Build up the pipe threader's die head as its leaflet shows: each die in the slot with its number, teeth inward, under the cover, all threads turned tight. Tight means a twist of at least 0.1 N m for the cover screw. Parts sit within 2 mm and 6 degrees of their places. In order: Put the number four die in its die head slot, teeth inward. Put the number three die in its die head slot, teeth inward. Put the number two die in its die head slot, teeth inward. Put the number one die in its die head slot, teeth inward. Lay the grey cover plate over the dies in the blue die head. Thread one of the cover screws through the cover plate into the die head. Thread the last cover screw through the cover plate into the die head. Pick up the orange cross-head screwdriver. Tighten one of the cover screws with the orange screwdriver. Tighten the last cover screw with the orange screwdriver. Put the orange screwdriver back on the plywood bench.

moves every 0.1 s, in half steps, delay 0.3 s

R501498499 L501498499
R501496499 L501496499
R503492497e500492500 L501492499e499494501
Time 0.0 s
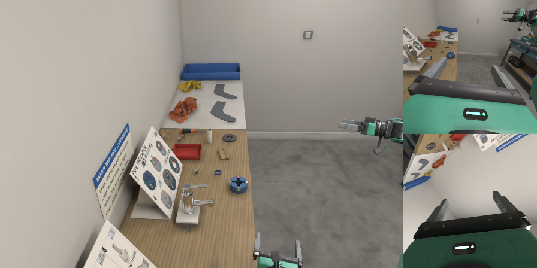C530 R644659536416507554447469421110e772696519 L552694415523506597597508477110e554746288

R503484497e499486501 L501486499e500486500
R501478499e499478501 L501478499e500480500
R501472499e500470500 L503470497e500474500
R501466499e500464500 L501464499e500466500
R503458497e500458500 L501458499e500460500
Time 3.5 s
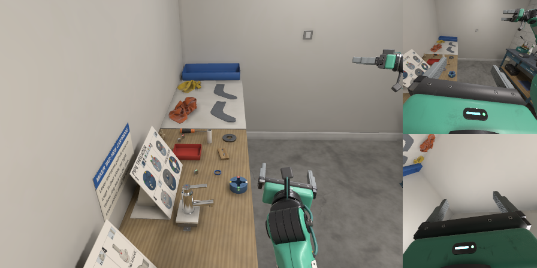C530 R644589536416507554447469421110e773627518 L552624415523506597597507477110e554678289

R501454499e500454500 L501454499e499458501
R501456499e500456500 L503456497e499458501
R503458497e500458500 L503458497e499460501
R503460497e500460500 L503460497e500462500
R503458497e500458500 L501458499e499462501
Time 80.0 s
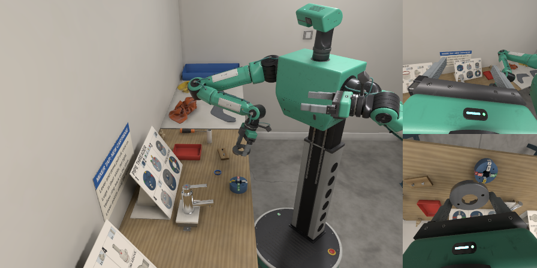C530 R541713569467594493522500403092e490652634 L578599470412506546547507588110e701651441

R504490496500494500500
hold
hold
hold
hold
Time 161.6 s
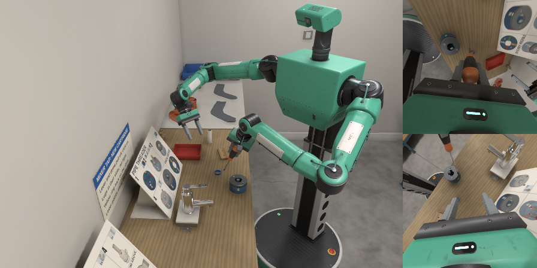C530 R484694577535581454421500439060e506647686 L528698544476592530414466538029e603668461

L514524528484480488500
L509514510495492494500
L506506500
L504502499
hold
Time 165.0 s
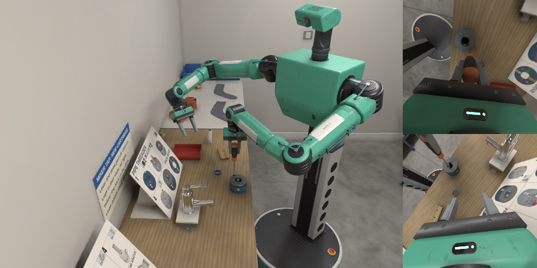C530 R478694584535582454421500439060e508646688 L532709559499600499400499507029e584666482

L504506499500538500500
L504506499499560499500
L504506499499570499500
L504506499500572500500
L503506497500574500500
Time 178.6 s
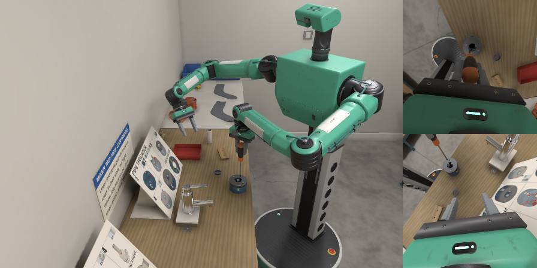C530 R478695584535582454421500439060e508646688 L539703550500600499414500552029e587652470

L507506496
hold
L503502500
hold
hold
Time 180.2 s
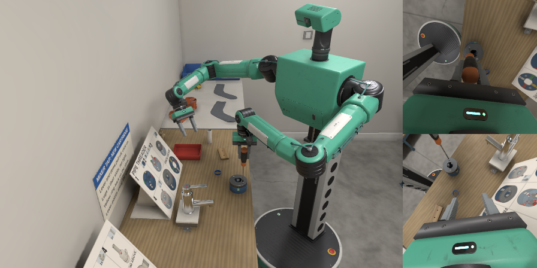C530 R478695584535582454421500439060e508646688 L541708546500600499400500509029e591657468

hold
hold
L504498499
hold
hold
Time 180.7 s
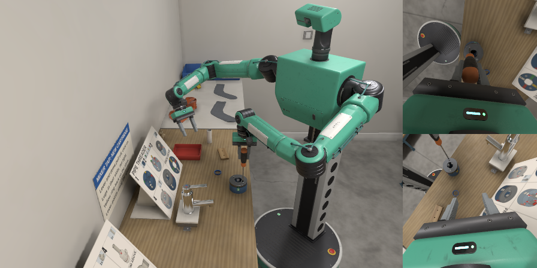C530 R478695584535582454421500439060e508646688 L541709546500600499400500509029e591657468

L506498500
hold
L504502502500506500500
L504508502500516500500
L504508499500538500500
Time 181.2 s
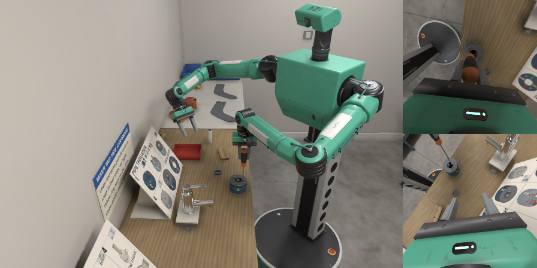C530 R478695584535582454421500439060e508646688 L542709546500600499400500509029e591658468

L504504499499558499500
L504504499499570499500
L504504499499570499500
L503504497500554500500
L503504497500536500500
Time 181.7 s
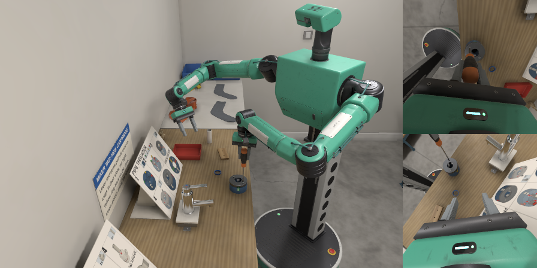C530 R478694584535582454421500439060e508646688 L542709547499600499406499534029e590656467

L504504499500526500500
L504504499499524501500
L504504499500524500500
L503504497500528500500
L503504497500544500500
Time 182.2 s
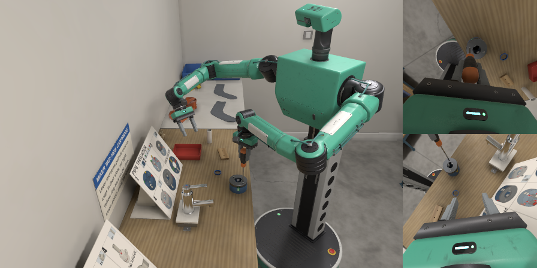C530 R478695584535582454421500439060e508646688 L542709547499600499430500571029e590653467

L503504497500562500500
L503504497500570500500
L503504497500572500500
L501504499499574501500
L503504500499576501500
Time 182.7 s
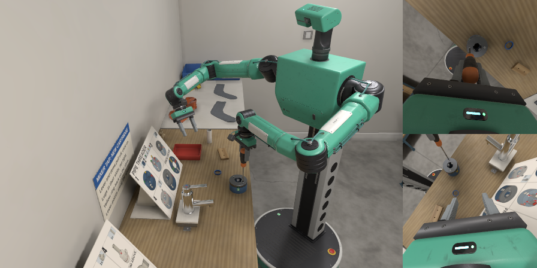C530 R478695584535582454421500439060e508646688 L542709547499600500459500591029e590650466

L503504497500588500500
L503504497500602500500
L501504499501610501500
L503504500501612501500
L503504500500612500500
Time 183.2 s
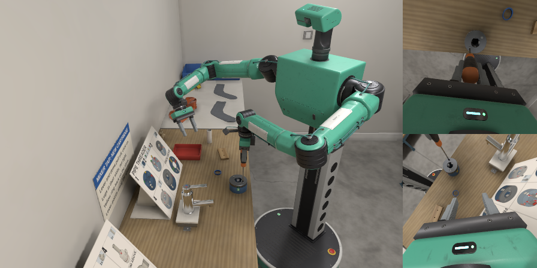C530 R478695584535582454421500439060e508646688 L542709546499600500528500596029e589646466

L503504500500612500500
L503504500501612499500
L503504500501606499500
L503504500501580499500
L504504502501554499500
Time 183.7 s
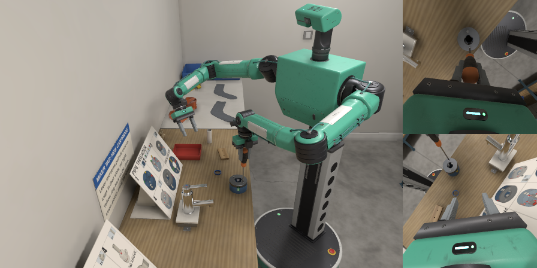C530 R478695584535582454421500439060e508646688 L542709546500600501596500527029e588640466

L504504502501542499500
L504504502501538499500
L503498500500494500500
hold
hold
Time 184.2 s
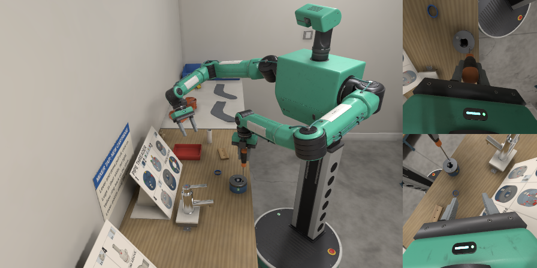C530 R478695584535582454421500439060e508646688 L542709546500600500592500462029e587637466

hold
hold
L503504500500504500500
L503510500501508501500
L504510499501520501500
L501510499501530499500
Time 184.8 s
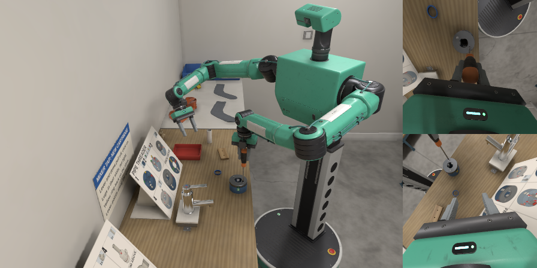C530 R478695584535582454421500439060e508646689 L542709546500600500593500464029e587638466

L501510499501536499500
L503510500500538500500
L504510499501536501500
L504510499501536501500
L503510500500536500500
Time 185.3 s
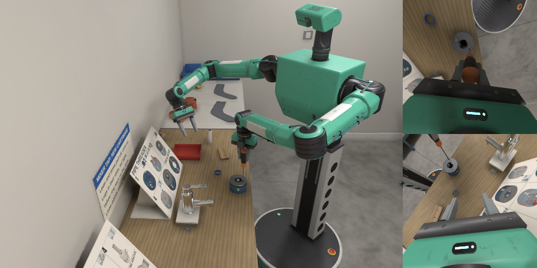C530 R478695584535582454421500439060e508646688 L541709546501600501584500446029e587637466

L503510500500536500500
L503510500501538499500
L504510499501536499500
L504510499500522500500
hold
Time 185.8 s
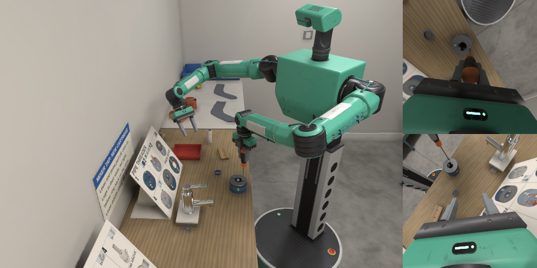C530 R478695584535582454421500439060e508646688 L541709546501600500563500422029e586636467

hold
L504508499501546499500
L503508500501592499500
L503508500501612499500
L506508500500612500500
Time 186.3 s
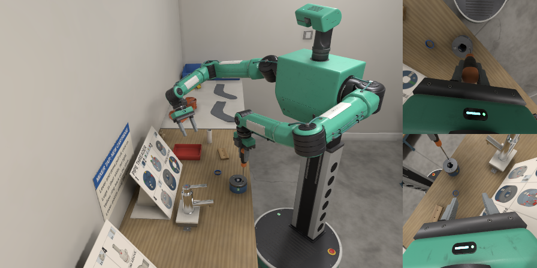C530 R478695584535582454421500439060e508646688 L541709546501600500549500413029e586635467

L506508500500614500500
L506508500500606500500
L504508499501566499500
L504508499499526499500
L504508499499506499500
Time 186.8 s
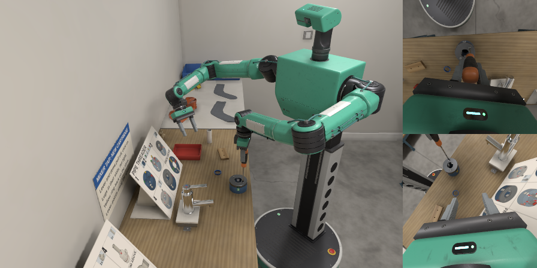C530 R478695584535582454421500439060e508646688 L541709546500600500459500409029e585632467

hold
L504506499
L504498499500496500500
L504490499500482500500
L504488499500444500500
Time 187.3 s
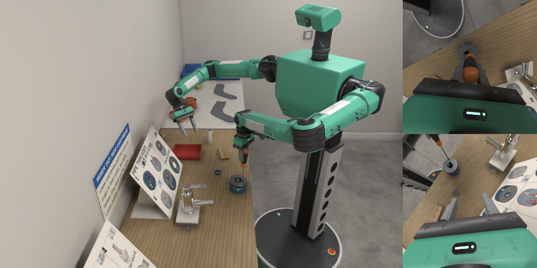C530 R478695584535582454421500439060e508646688 L541709547501600499434500425029e585631468

L506492500500406500500
L506496500500388500500
L504498499500384500500
L501498499500384500500e501508499
L501498499500384500500
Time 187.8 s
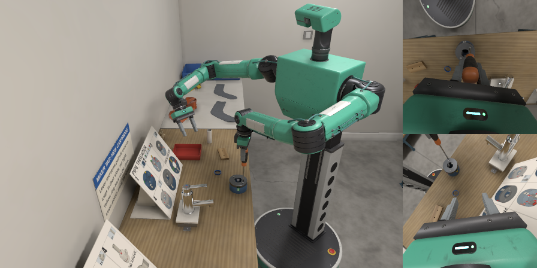C530 R478694584535582454421500439060e508646688 L542708546501600500478500402029e585632467

L503498497500382500500
L504498499500382500500
L504498499500384500500
L504498499500384500500
L504498499499382501500
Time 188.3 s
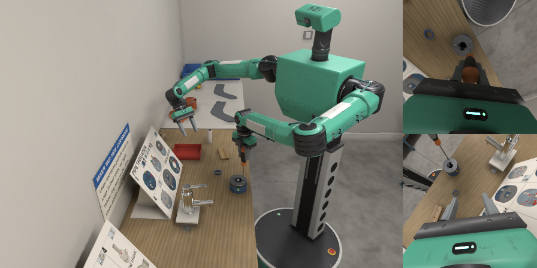C530 R478695584535582454421500439060e508646689 L541708546501600501575500434029e586634466

L504500502499382501500
L504498502500382500500
L506498500500384500500e501514501
L506498500499384501500
L504500502499382501500
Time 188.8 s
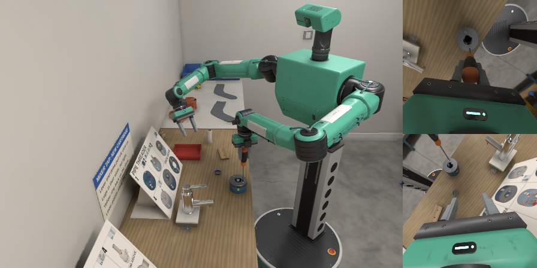C530 R478695584535582454421500439060e508646689 L542708546500600501594500535029e587639466

L503498500500384500500
L503498500500384500500
L503498500500384500500
L503498500499382501500
L503498500499382501500
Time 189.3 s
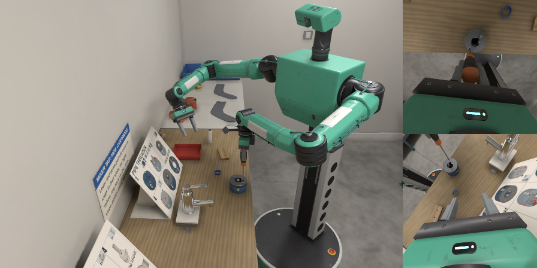C530 R478695584535582454421500439060e508646689 L542708546499600500514500599029e588643466

L501500501500392500500e501518504
L501498501500432500500
hold
L506498500500496500500
hold
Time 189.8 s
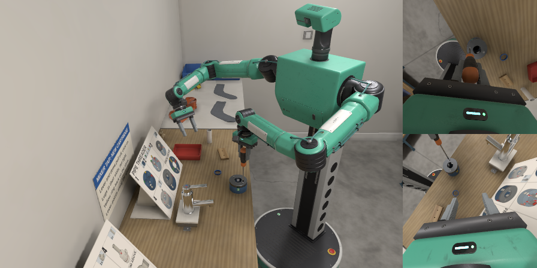C530 R478695584535582454421500439060e508646689 L542708546500600499423500564029e589650466

hold
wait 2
L503500500
L506502500
L507506502
L504508502501506501500
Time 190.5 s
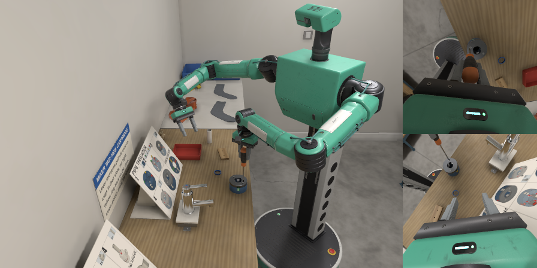C530 R478695584535582454421500439060e508646688 L542708547500600499420501560029e589650467

L503510500500548500500
L504512499500592500500
L504512499500614500500
L503512497501618499500
L503512497501620499500
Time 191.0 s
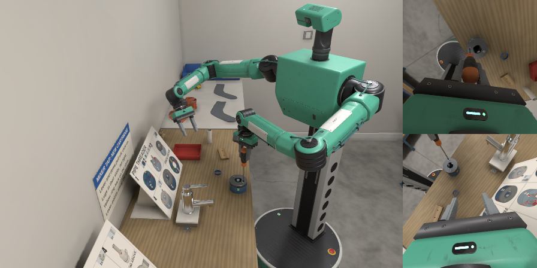C530 R479694584535582454421500439060e508646688 L542709547499600499436501577029e589649467

L506508498501620499500
L506508498500620500500
L504508499500620500500
L503508500501620499500
L503506500501618499500
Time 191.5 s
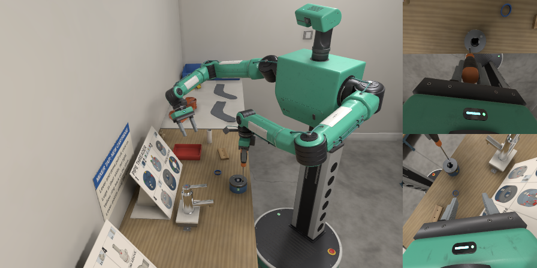C530 R478695584535582454421500439060e508646688 L542709546499600500537501593029e588643466

L503506500501620499500
L504506502501616499500
L503498500500490500500
hold
hold
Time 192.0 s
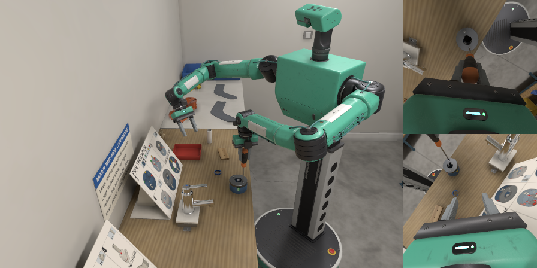C530 R478695584535582454421500439060e508646688 L542710546499600500599501511029e587638466

hold
hold
L504504499501504501500
L504510499503510500500
L503510500501520499500
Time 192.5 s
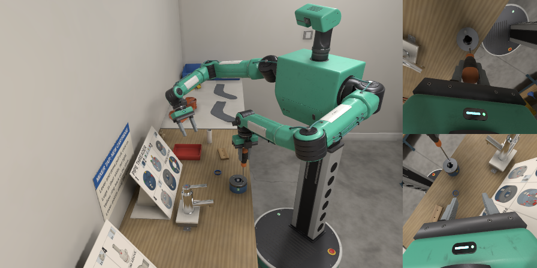C530 R478695584535582454421500439060e508646689 L542710546499600500597501526029e587638466

L503510500501530499500
L503510500501536499500
L504510502501538499500
L504510502500538500500
L506510500501536499500
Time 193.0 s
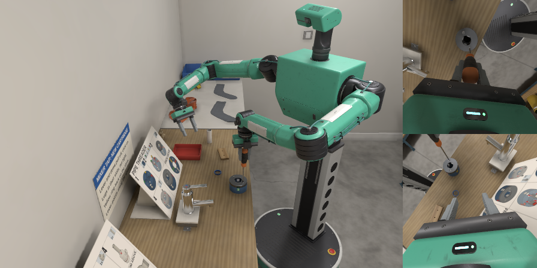C530 R478695584535582454421500439060e508646688 L542710546499600501600500509029e587638466

L506510500503528500500
L503498500500496500500
hold
hold
hold
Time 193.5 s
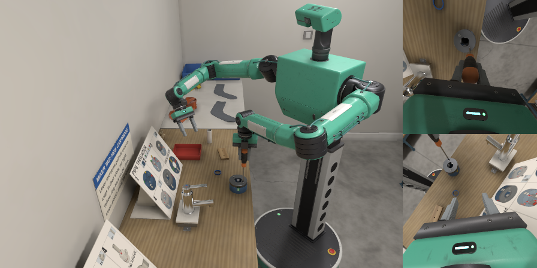C530 R478695584535582454421500439060e508646688 L542710546499600501599501484029e587637466

hold
L507470493504488504500
L511442488508472506500
L517430480518448508500
R507498496 L519430473526426512500
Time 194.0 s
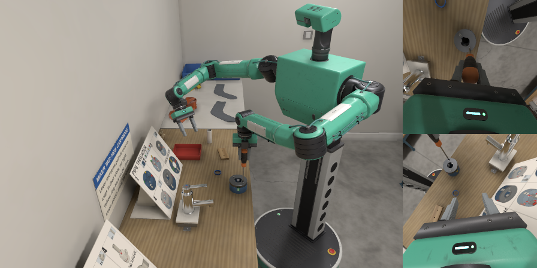C530 R478695584535582454421500439060e508646689 L542709546500600501600500490029e587637466

R521496476 L515438468532416509500
R541494453 L505450469535416506500
R558492430499500499500 L492466473538418501500
R566490418499500499497 L482480476541418498500e559536467
R572490409499500499500 L474494477544420493500e557544471
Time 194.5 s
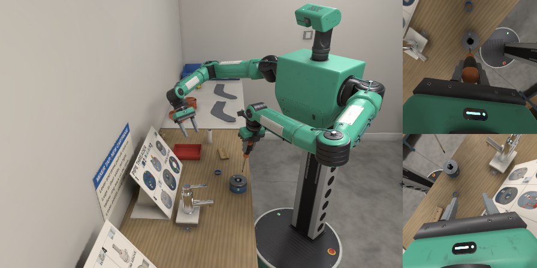C530 R481694581535582454421500439060e508646688 L545692540486597518588504548029e600635453

R576490408497500500500 L472506477547422490500e557554477
R576490408497500500500 L470514476550424487500e555562484
R575492410499500499500 L467518478552426486500e550562490
R570500414499500499500 L466524479555430481500
R564512422 L461526483557436479500
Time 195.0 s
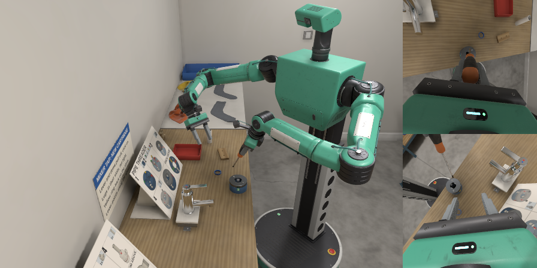C530 R498692558536581453421500439057e502654676 L538690533470587539532471590029e616645443

R552526438497500500500e491528441 L457528485554442479500
R536532460 L458528489547452480500
R521526479 L468528494535466485500
R510516491 L480526499520480490500
R506506498 L493516501509492495500
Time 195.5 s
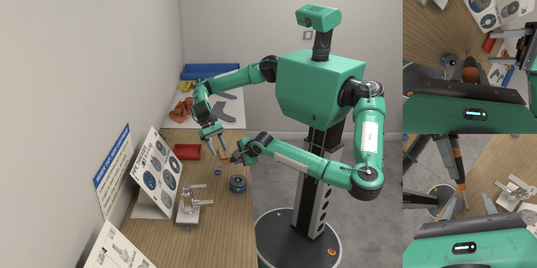C530 R514696537537580452421500439057e497662657 L527697528456570556473430566029e627662443

R504502499 L500504500
hold
R503500500
L503498500501500501500
hold
hold
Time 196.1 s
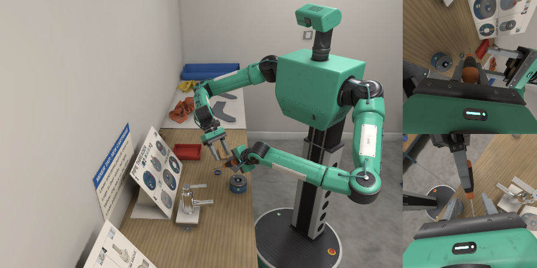C530 R516699535537580452421499439057e497665654 L523702527453565560460424551029e629669446

hold
R513518488501502499487
R524538476
R526542472501502499500
R520532477 L503498500
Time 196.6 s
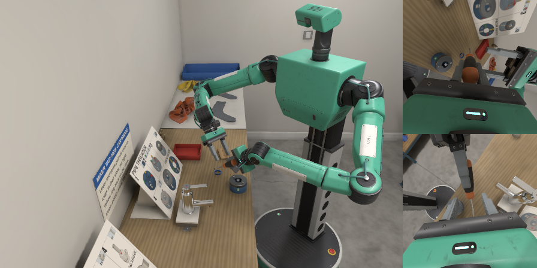C530 R516700535536580452421499439055e497665654 L523702527453564560461424551029e629669446

R513518488
R507506496500500500500
R504500502
hold
hold
